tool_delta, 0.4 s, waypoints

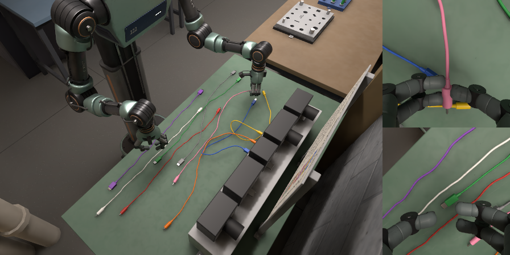R -173 867 503, 0 100 0, 97 0 24, 21, tips 0 -20 130, 12 18 130, -12 19 131. L 292 900 839, 3 100 -4, 1 4 100, 5, tips 0 13 128, 12 -8 130, -12 -10 130. Base. Camera 954, -1 82 57, 100 2 0

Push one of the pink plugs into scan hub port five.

R501501500500500499500t500500500i500500500m500499500 L516451492500502563495t500488493i500511493m500512493 B500500500
